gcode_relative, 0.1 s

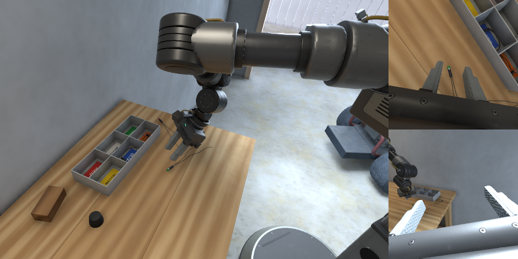R 464 -17 366, 45 89 -7, 88 -43 22, 110. L 364 546 86, 3 54 -84, 100 -6 0, 38. Camera -147 774 673, 65 -38 -66, -43 -90 10

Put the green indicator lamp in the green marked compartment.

T2 G91 G1 X0.4 Y0.4 Z-5.0 A-0.4 B0.3 C0.0 S24.9
